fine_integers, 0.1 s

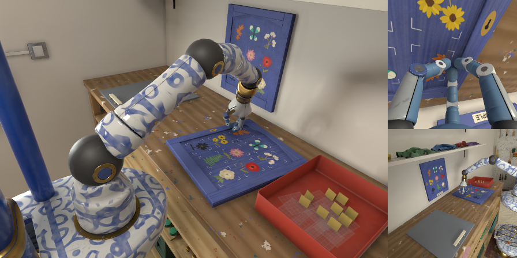R 654 161 44, 7 26 -96, 35 90 26, 8, tips 0 -11 147, 10 6 147, -11 6 147. Base. Camera -29 -462 593, 51 68 -53, 81 -59 3
65355,16110,4387,5583,30426,4157,760,0,-1135,14655,1021,604,14702,-1052,616,14657,0,0,0

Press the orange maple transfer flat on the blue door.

64304,17394,4326,3637,30413,5790,755,0,-1119,14649,983,605,14711,-1022,602,14643,0,5,4
